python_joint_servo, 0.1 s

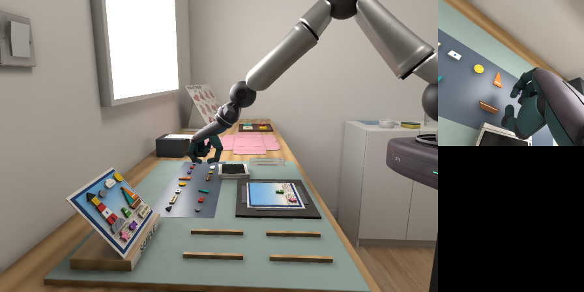R joints 42 45 16 90 -13 10 -4, 598 -278 871, 0 1 -100, 94 -33 0, 5, tips 17 32 106, 18 62 108, 7 43 74, -10 40 66, -22 39 59. Torso joints 655. Base. Camera 703 597 1123, -16 -96 -22, -99 17 -2
arm.servo_j([0.741, 0.790, 0.286, 1.568, -0.221, 0.181, -0.061])
arm.gripper.move(0.005)
arm.move_thumb(0.017, 0.032, 0.106)
arm.move_index(0.018, 0.062, 0.108)
arm.move_middle(0.007, 0.043, 0.074)
arm.move_ring(-0.010, 0.040, 0.066)
arm.move_little(-0.022, 0.039, 0.059)
torso.move(0.655)
base.move(0.000, 0.000, 0.000)

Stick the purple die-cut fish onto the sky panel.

arm.servo_j([0.789, 0.921, 0.331, 1.371, -0.237, 0.232, -0.125])
arm.move_thumb(0.018, 0.032, 0.106)
arm.move_little(-0.021, 0.039, 0.059)
